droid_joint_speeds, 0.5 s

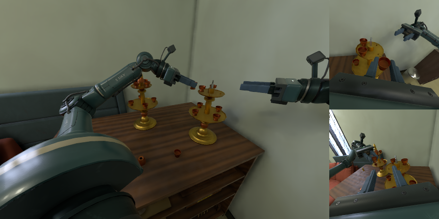R joints 93 2 -74 45 -24 57 -70, 562 167 341, -13 99 -8, 99 13 0, 44. L joints 60 85 -30 105 -58 57 -24, 480 335 331, 67 -63 -39, -68 -73 1, 31. Torso joints 268. Base. Head 49 27. Camera 90 69 445, 59 67 -46, 75 -66 0

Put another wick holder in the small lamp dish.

[0.00, 0.00, 0.00, -0.01, 0.00, 0.00, 0.00, 0.60, 0.32, -0.43, -0.21, 0.20, -1.30, 0.10, 1.24, 1.00, 0.000, 0.000, 0.000, 0.000, 0.00, 0.00]
